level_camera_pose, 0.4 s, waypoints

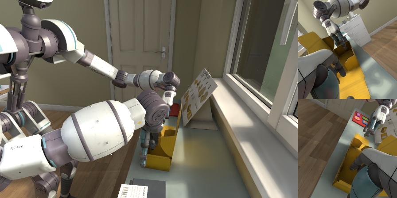R 4 472 565, -8 98 -20, 26 21 94, 84, tips 22 -14 152, 21 126 154, 8 54 93. L 91 495 873, -6 97 -22, 14 23 96, 37, tips 23 -19 142, 23 -98 143, 8 -55 93. Base. Camera 1346, 1 39 92, 100 -1 0
R501618391492598480526521594084t500500500i500500500m500500500 L523624468494597478514523596037t500500500i500500500m500500500 B500500500

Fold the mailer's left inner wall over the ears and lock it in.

R502628392493597475523526594084t500501500i500503499 L523625468496598479518521596037m500500501
